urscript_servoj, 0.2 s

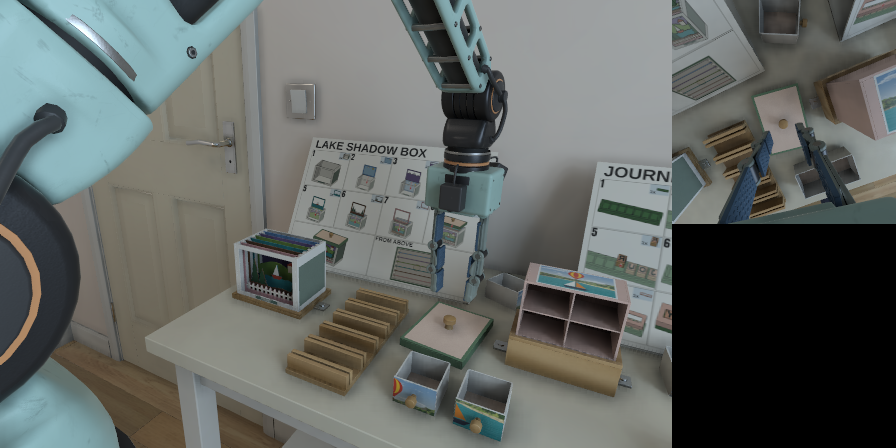R joints 10 45 -2 82 1 54 -3, 599 -110 99, 0 -1 -100, -15 -99 1, 42. Torso joints 353. Base. Camera -20 -228 400, 83 45 -33, 47 -88 1
servoj([0.1670, 0.7821, -0.0286, 1.4257, 0.0126, 0.9349, -0.0489])
rq_move(177)
set_torso([0.353])
set_base([0.000, 0.000, 0.0000])

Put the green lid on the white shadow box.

servoj([0.1673, 0.7994, -0.0282, 1.4245, 0.0129, 0.9192, -0.0491])
